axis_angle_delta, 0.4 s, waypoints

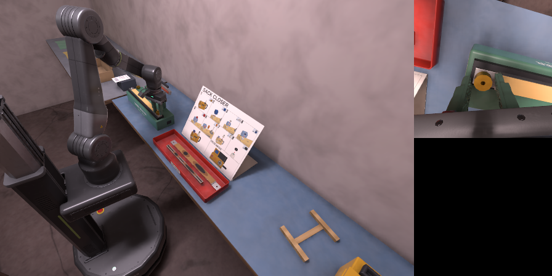R 417 201 117, 0 0 -100, -46 89 0, 34. Base. Camera 142 -732 787, 41 61 -68, 85 -52 4

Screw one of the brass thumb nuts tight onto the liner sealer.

position: 0.0 0.0 0.0; rotation: 0.32 -0.55 -0.77 0.1; gripper: 0.0
base: 0.0 0.0 0.0
